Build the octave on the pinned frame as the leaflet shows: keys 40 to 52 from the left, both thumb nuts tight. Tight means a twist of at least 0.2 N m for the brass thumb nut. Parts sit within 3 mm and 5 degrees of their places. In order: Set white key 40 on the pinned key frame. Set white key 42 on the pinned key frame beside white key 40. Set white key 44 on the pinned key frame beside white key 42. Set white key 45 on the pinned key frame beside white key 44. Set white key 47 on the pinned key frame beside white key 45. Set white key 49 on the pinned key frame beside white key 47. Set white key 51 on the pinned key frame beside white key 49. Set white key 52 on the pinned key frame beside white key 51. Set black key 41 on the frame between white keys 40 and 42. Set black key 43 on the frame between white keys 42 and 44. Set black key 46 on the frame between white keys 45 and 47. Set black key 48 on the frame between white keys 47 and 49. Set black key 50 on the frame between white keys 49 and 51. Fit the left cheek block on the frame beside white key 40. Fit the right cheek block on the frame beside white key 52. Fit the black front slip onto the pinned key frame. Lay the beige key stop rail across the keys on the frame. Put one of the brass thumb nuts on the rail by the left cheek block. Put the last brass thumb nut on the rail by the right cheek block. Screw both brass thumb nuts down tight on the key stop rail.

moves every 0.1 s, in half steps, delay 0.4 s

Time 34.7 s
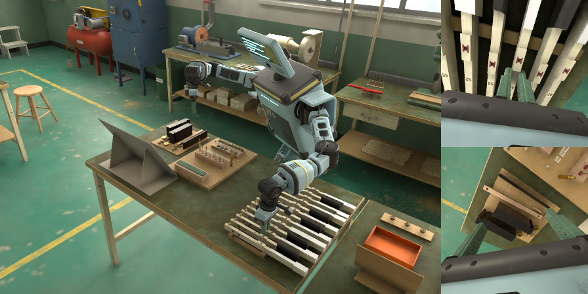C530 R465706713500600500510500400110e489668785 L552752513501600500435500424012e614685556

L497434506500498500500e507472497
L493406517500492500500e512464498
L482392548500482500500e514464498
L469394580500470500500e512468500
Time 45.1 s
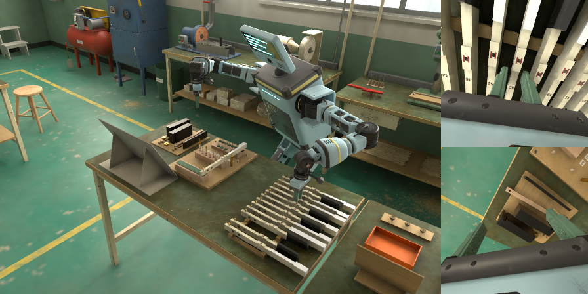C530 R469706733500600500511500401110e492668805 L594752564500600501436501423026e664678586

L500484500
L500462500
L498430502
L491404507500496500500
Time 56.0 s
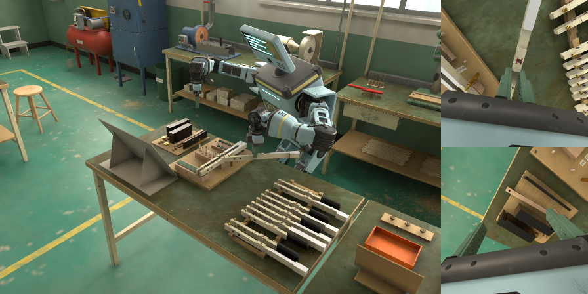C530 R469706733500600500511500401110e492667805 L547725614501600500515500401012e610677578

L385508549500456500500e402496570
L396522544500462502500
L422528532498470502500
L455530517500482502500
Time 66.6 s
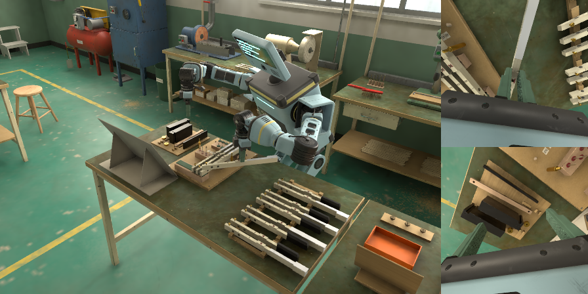C530 R458706703500600500510500401110e481667775 L528722602501600500526499403012e584677552

L431514605500462500500
L439524592500466502500
L460528563500476502500e459508556
L479526533500488502500e482506527
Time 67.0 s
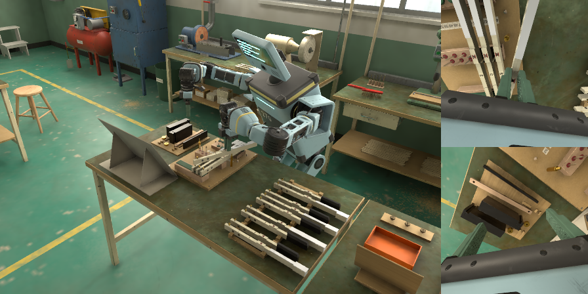C530 R458706703500600500510500401110e481668775 L514722624501600499552499414012e559675567

L490516511
L498504502502498500500
hold
hold
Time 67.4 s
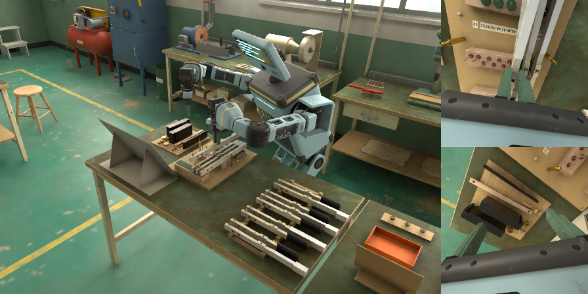C530 R458706703500600500510500401110e481668775 L500725645501600499573499431012e544677585

L498506498500498500500
L498512498500496500500
L498518498
L500520498
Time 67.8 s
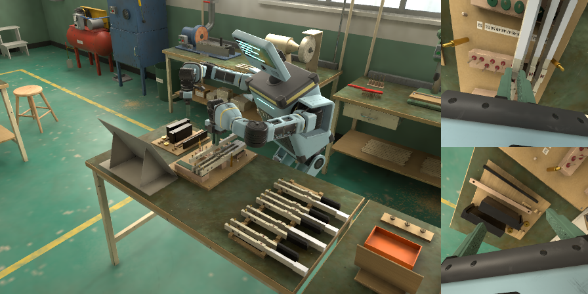C530 R458706703500600500510500401110e481668775 L498728648500600500575499434012e543678586

L500524498
L500528500
L500528500
L500522500
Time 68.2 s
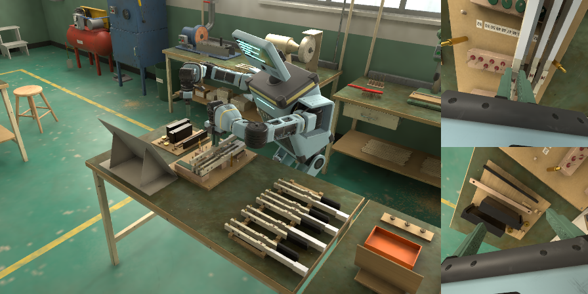C530 R458706703500600500510500401110e481668775 L498731647501600500576499436012e543679586

L500510500
hold
hold
L500500500498498500510
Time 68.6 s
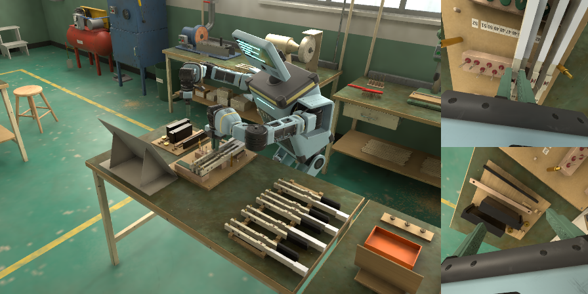C530 R458706703500600500510500401110e481668775 L498736647501600500576499436012e543682585

L500500500498498500504
L500500500500500500500
hold
L500488500
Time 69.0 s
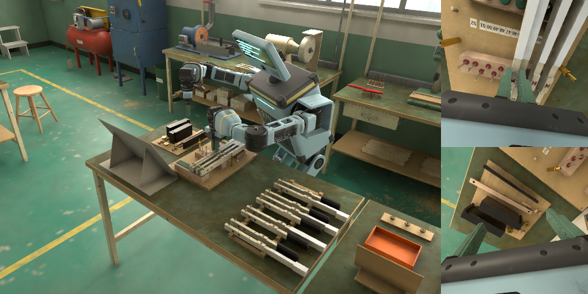C530 R458706703500600500510500401110e481668775 L498738647501600500577499436012e543683585

L500464498
L505446483500506500500
L511442455500514500500e521464467
L520456422500524500500e542472442
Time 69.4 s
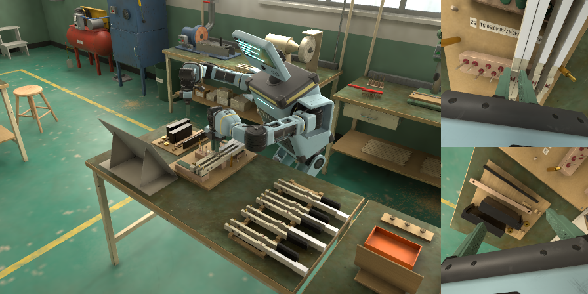C530 R458706703500600500510500401110e481668775 L498738647501600499577499436016e543683586

L529478391500532500500e563488423
L534496372500538500500e580502413
L535500366500540500500e588502419
L535502366498540500510e590504427
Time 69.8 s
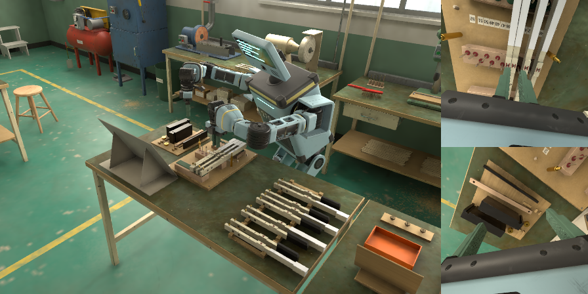C530 R458706703500600500510500401110e481668775 L499728643501600499574499432016e545678582

L535500366498540500500e591502437
L535500366498542498500e594500446
L537498366498542498500
L535500366498540500500
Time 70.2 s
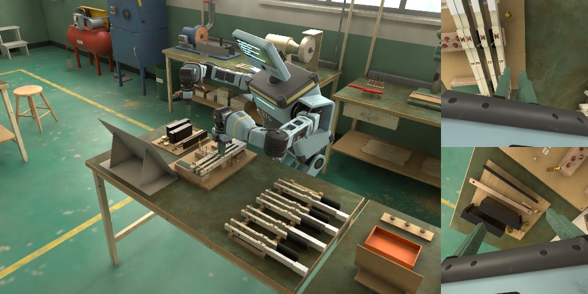C530 R458706703500600500510500401110e481668775 L507726614500600500550500413017e561677565

L535502366500540500500
L535500366500542500500
L537498366498542500500e565492484
L537500366498540500500
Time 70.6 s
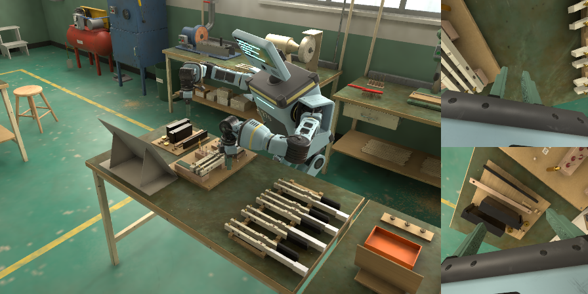C530 R458706703500600500510500401110e481667775 L514725589501600499525499403026e581677553

L535498368500540500500
L535504368500542498500
L535512368498542500500
L535528368498542500500
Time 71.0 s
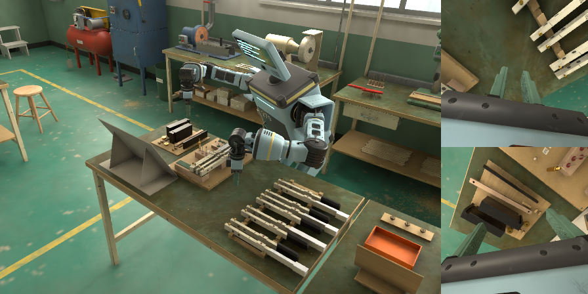C530 R458706703500600500510500401110e481668775 L522725560500600500496500400026e597677548

L535546368498542500500e498510502
L534562374498538500500e480512501
L530568387500534500500e465518505
L521560416500528500500
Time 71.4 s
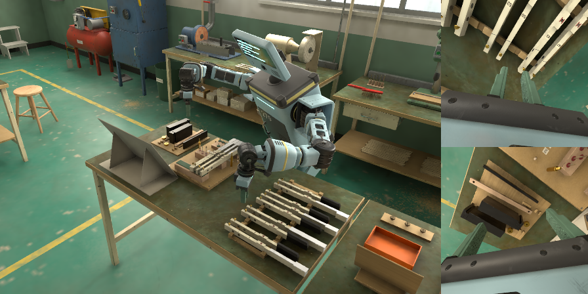C530 R458706703500600500510500401110e481668775 L531727528500600500463500407026e604678547

L510540451498518502500
L501524478
L499510494498502500500
hold
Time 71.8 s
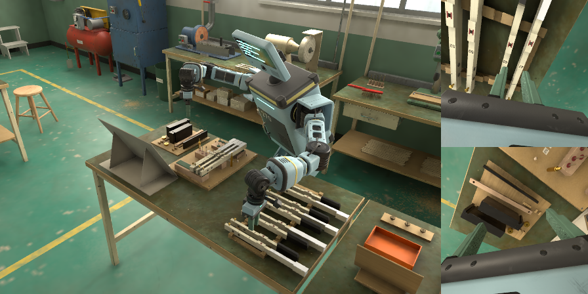C530 R458706703500600500510500401110e481668775 L539740502501600501440501420026e601681547

hold
hold
L500508500
L500518500
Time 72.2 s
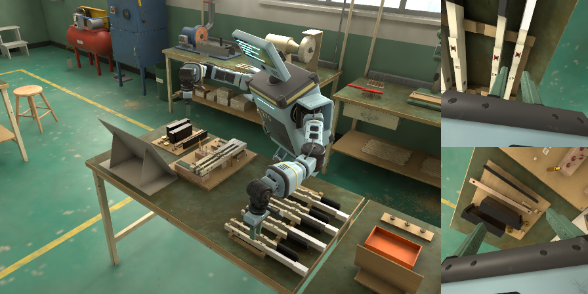C530 R458706703500600500510500401110e481668775 L540744497501600500435500424026e597683548

L498528502
L498534502
L500530502
L500522500
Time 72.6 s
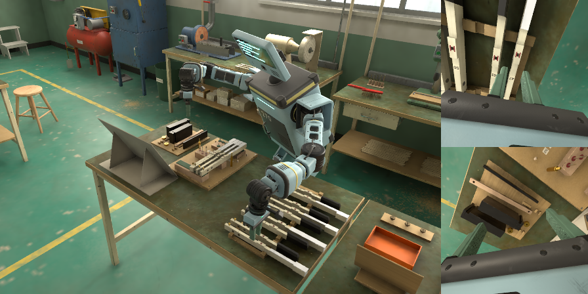C530 R458706703500600500510500401110e481668775 L540745497501600500435500424026e597684548

L500512500
L500504500500500500474
L500500500
hold
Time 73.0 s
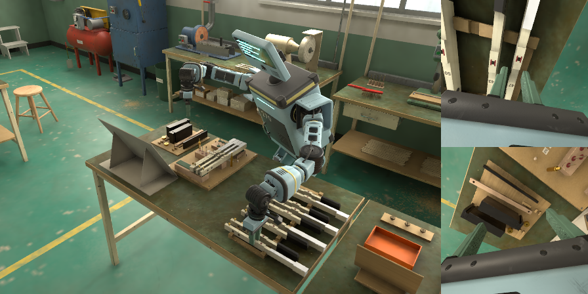C530 R458706703500600500510500401110e481668775 L539751498501600500435500424026e596686549

hold
L500498500
L500484500
L500462502
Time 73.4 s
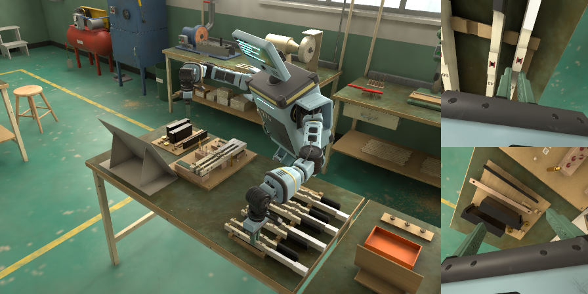C530 R458706703500600500510500401110e481668775 L539752498501600500435500424012e596687549

L496430514500496500500
L487404532500490500500
L475392567500480500500e526454492
L464398600500470500500
L459428621500464500500
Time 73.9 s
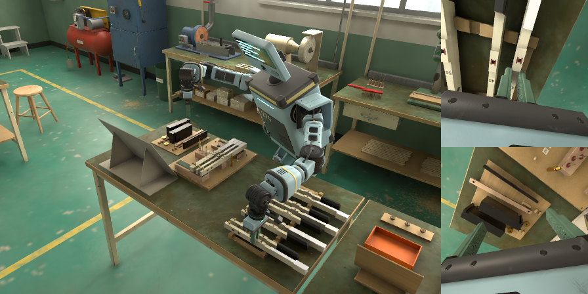C530 R458706703500600500510500401110e481668775 L539749498501600500436500424012e596686548

L453458630502460500500
L451482634502460500500e481494503
L451494634502460500500e475496504
L450500636502460500500e458498508
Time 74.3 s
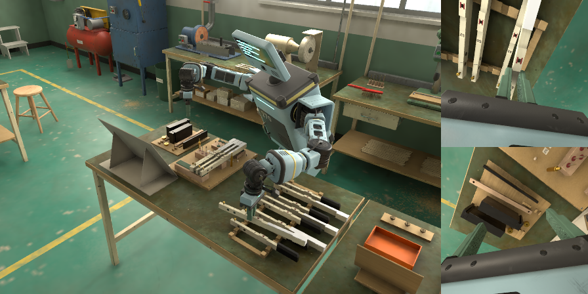C530 R458706703500600500510500401110e481668775 L535730508500600499444500417012e602677547

L452506636502460498500e450504510
L448498636502460500500e441498515
L450506636502460500500e432502520
L450500636500460500500e425498527
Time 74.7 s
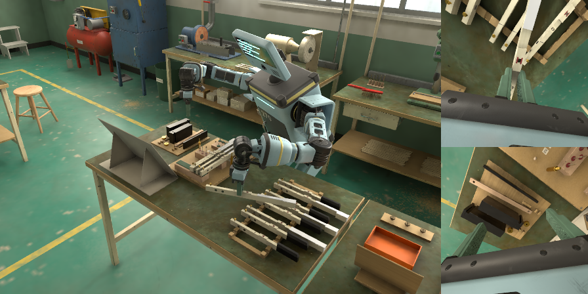C530 R458706703500600500510500401110e481667775 L525722535500600499471499404012e600676547

L453502634502458500500e418498534
L453500632502458500500e415498541
L453500632502460500500e409498550
L453500634500460500500e410496559
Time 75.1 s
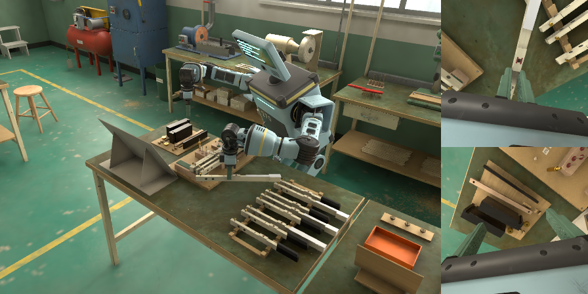C530 R458706703500600500510500401110e481668775 L514722568500600499504499400012e587676551

L453502632500460500500e410498569
L451498632502460500500e415496576
L453502632502460500500e418498584
L456508625500462500500e425500589
